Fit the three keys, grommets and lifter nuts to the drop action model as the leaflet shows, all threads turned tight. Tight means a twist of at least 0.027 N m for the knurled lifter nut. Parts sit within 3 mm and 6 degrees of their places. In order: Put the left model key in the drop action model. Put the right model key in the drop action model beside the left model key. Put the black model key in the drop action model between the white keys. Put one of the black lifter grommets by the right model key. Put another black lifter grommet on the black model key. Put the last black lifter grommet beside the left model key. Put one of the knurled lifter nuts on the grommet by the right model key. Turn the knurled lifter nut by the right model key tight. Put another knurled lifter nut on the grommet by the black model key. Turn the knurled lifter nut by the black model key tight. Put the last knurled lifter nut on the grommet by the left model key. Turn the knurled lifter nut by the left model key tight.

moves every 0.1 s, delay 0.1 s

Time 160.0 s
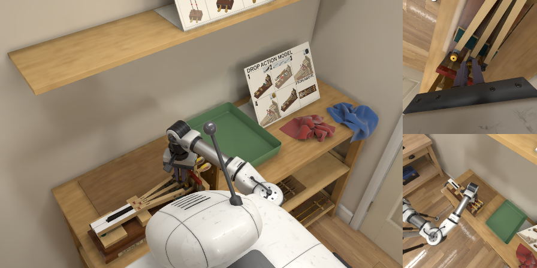C543 R480773484500600500405500531012e545726422

R500501500500556500500
R501501500500556500500
R501501500500555500500
R501501500500555499500e500500500
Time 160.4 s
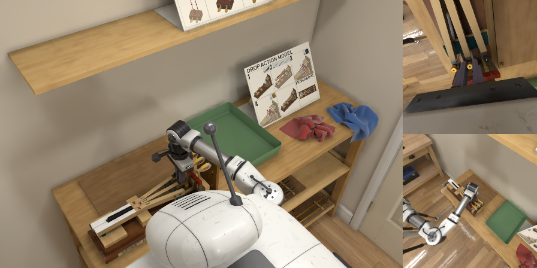C543 R480773485500600501456499590012e545724422

R501501500500556499500
R501501500500556500500
R501501499500556500500
R501501499500556500500
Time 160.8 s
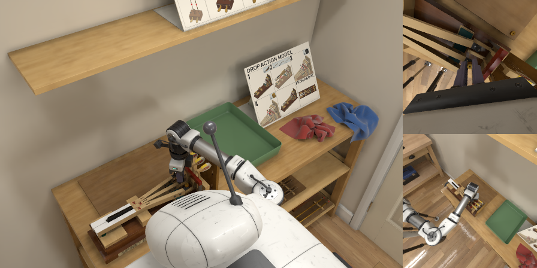C543 R480773485500600501532499595012e545723422

R501501499499556500500
R501501499499555500500
R501501499499555499500
R501501499500556499500
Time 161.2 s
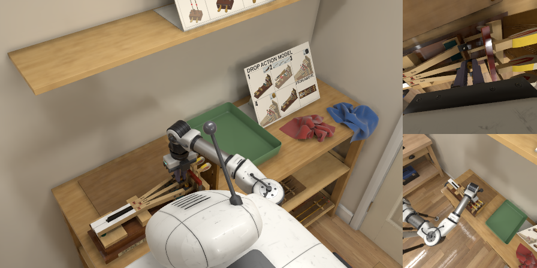C543 R480773485499600501590500543012e545721422

R500501499500556499500
R500501499500556500500
R500501499499556500500
R500501499499556500500
